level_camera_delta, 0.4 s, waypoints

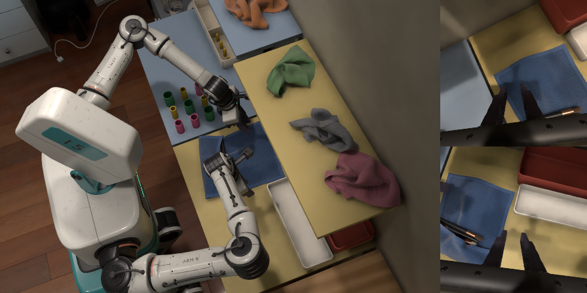R -35 1411 593, 28 95 14, 43 0 -90, 32. L -30 1440 840, 33 95 2, 3 1 -100, 32. Base. Camera 1515, -8 88 47, 100 9 0

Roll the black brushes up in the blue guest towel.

R547521563506492488500 L551525509498509482500 B500500500
